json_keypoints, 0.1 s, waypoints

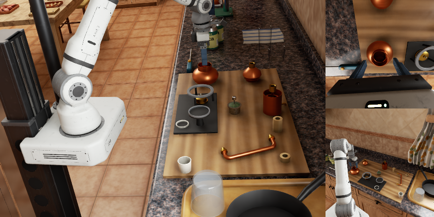R 467 378 118, 0 0 -100, 16 -99 0, 78. Camera 683 -1153 784, -23 84 -50, 97 20 -11
{"arm": {"points": [467.2, 378.4, 238.3, 459.1, 426.6, 118.3, 475.2, 330.3, 118.3]}}

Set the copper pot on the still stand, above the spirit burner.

{"arm": {"points": [467.9, 379.5, 222.2, 458.7, 427.4, 102.3, 476.2, 331.4, 102.2]}}
